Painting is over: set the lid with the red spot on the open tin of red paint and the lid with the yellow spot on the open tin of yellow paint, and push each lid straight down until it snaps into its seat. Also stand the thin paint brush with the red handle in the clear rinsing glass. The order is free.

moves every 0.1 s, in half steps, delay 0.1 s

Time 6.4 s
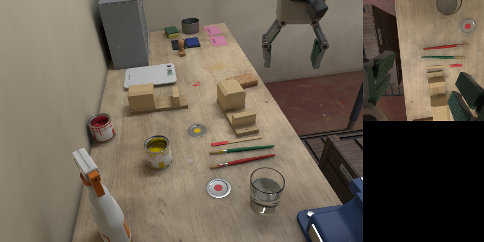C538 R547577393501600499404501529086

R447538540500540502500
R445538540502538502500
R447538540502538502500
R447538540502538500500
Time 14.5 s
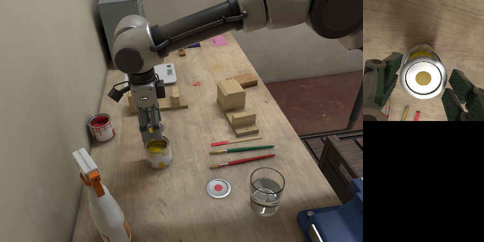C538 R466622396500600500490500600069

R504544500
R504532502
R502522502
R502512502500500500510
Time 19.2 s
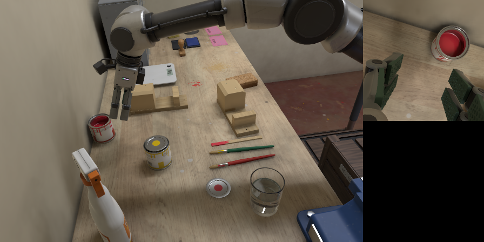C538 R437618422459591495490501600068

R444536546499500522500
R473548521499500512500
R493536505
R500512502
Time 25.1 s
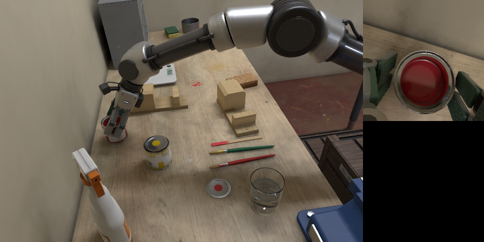C538 R431638426447585495490500600084

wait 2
R522466505
R542432505
R552404504
R553408494500496498503
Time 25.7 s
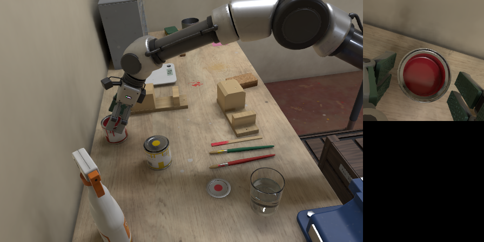C538 R436630427447585495490500600084

R566430472500486498503
R583456449502478496503
R592478436503474494503
R593490432503472494503
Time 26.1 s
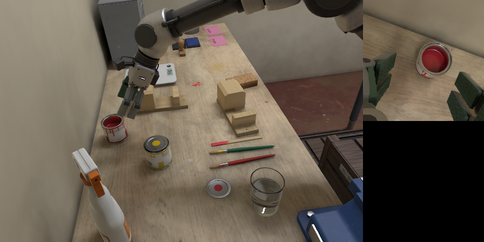C538 R450617420449585490480499598086

R593498432501470494500
R593498430501470494500
R593498430501470494500
R593498428501470494500
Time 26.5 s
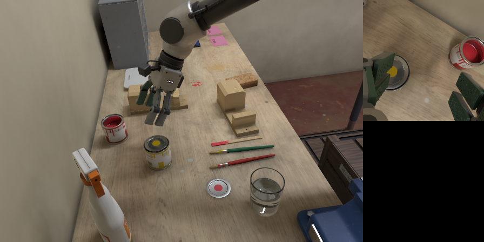C538 R469617406454587482461498592087

R591500430501470494500
R591500430501470494500
R593500430501470494500
R593502430501470494500
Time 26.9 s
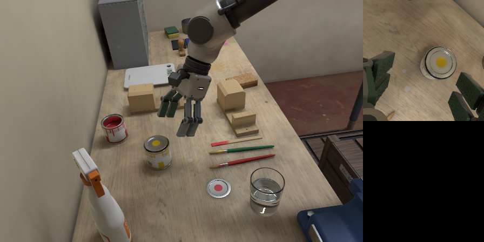C538 R487617391461588474443498582087

R593508430503470494500
R588520434503470494500
R575542444501474494500
R555564458498482496500
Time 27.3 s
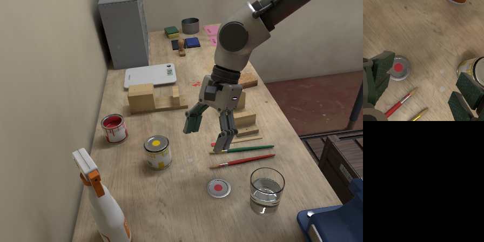C538 R506620377469590469427498568087

R531572477498490496500
R513564491
R504538500
hold
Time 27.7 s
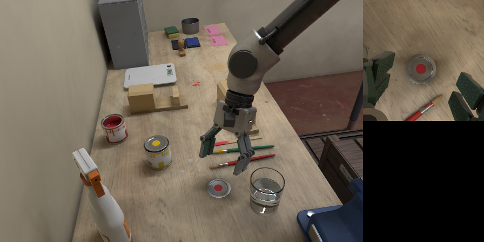C538 R511634373473591467423500564087

hold
R502496502
hold
hold
R484516480
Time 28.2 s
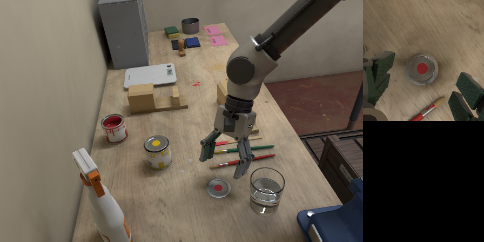C538 R511635373473591467423500564087

R468536462
R468552462
R482552478
R493544493500500502500
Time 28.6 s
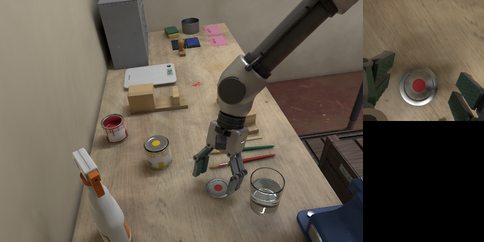C538 R506644366474591467423501564087

R500530500
R502512502
hold
R502502502500500500497
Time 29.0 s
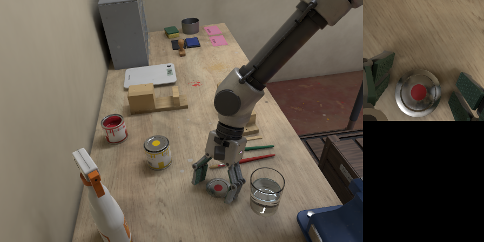C538 R505648366473591467423500564088

hold
hold
hold
hold
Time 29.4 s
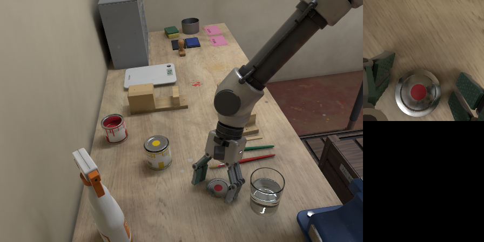C538 R505648366473591467423500564087

hold
R502498500500500502490
R502496500500500502490
R502498500500500500485
hold
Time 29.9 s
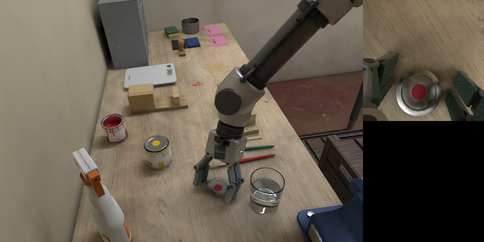C538 R505647366473591467423500564076

hold
R502464502
R502426502500500502494
R499394506
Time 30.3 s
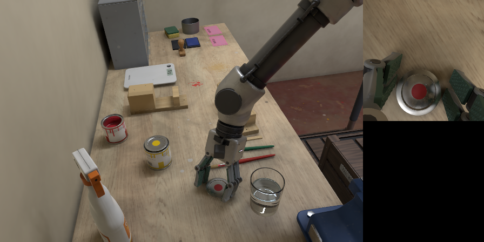C538 R505643366473591468423500564070

R495390511500504500500
R474398529500516500500
R454418551500526500500
R440448565500534500500
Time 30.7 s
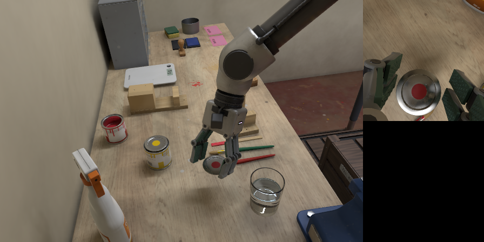C538 R502622369471591470428500569070

R433474573500538500500
R431492574500540502500
R431498576500540502500
R433500577502540502500
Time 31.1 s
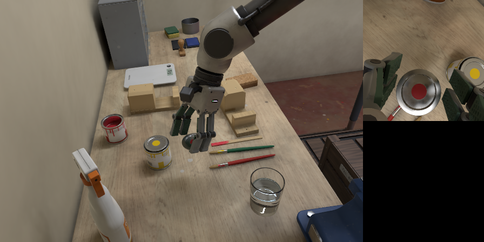C538 R488618384464591478448501586070

R431502576502540502500
R431502576502542502500
R431502576500542500500
R433500577500540500500
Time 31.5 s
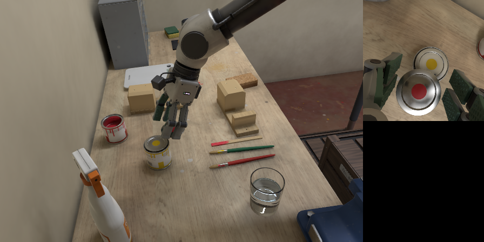C538 R473618399459591489475500597070

R433502577502540502500
R433502577502540502500
R433502575502540502500
R442500564502534502500
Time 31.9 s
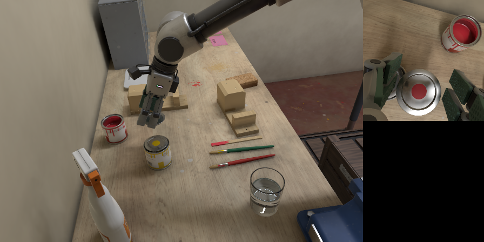C538 R459619414459591501503500600070

R456500549502526502500
R476500529500514502500
R492498513
hold
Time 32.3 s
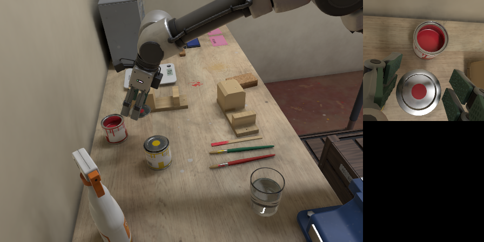C538 R451620423459591507518500598070

hold
R471504507
R438508513
R413516518
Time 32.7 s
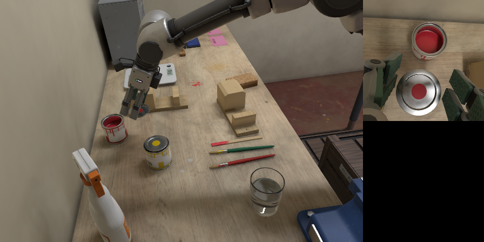C538 R447620423459591507518500598070

R409514517
R421512517
R440508513
R469502508
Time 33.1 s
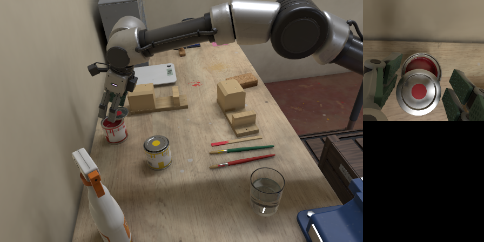C538 R430623426459591507518500598070

hold
hold
R502496500500502500500
R502498500
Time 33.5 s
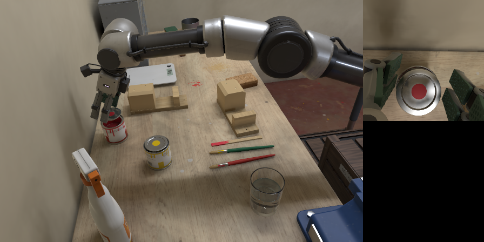C538 R427624427458591507518500598070

hold
R504498502
R500512502
R498526502
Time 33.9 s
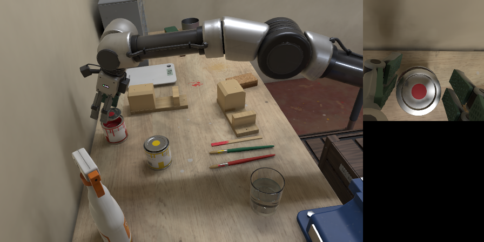C538 R427624427459591508518500598070

R498528502
R500518502500500502510
R504508502500500500509
hold
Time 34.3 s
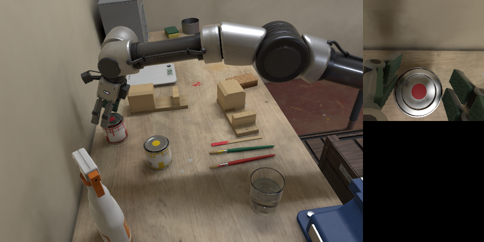C538 R426630427458591508518500598070

hold
hold
hold
hold
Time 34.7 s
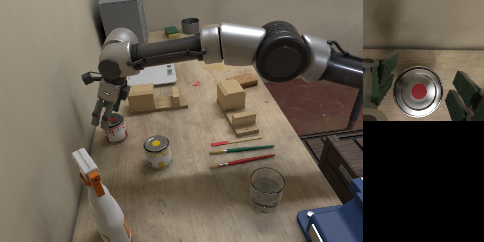C538 R426630427459591508518500598079

R502498500
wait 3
R504484502
R504472502500500500460
R506472503500500502460
R506484501500500500460
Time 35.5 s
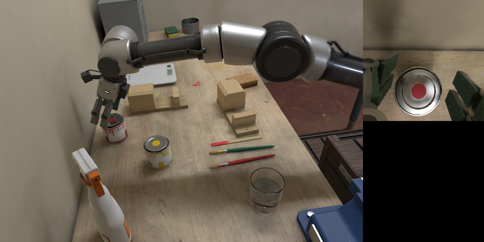C538 R426627427459591508518500598079

hold
R504496500
R504496502500500502460
R504498502500500502473
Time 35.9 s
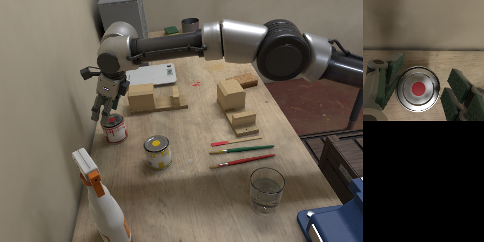C538 R426626427459591508518500598044

R504504502
R502508500
R502506500
R502504500
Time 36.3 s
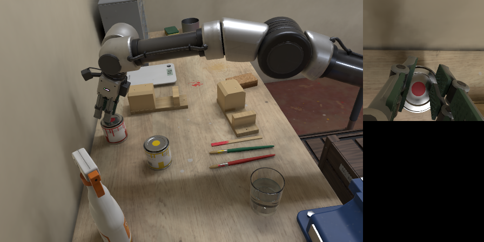C538 R426627427458591508518500598028

R502504502
R504504502
hold
hold
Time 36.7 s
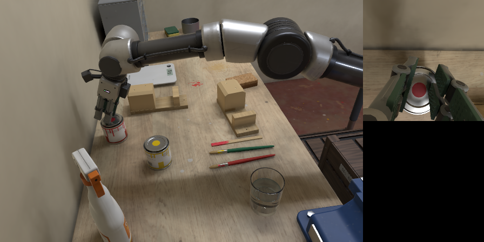C538 R426628427458590508518500598028

hold
R502508502
R502516502
R502520502
R502526502
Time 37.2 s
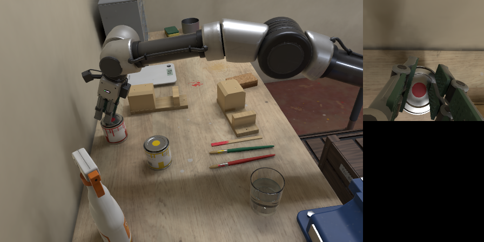C538 R426628427458590508518500598028

R502530502
R502534502
hold
hold
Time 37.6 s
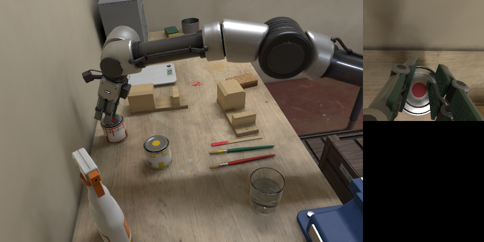C538 R426628427457590508518500598029

R506496503
R514460502
R543436495500496496500
R580432485501494494508
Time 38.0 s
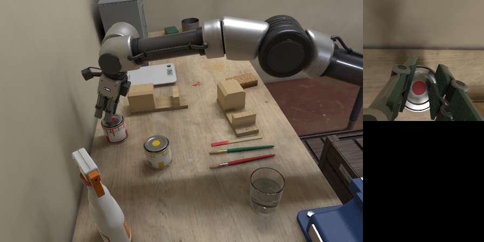C538 R430623426459591507518500598028

R604458474499492490500
R613482467499492488500
R613496465500490486500
R615498463500490486500
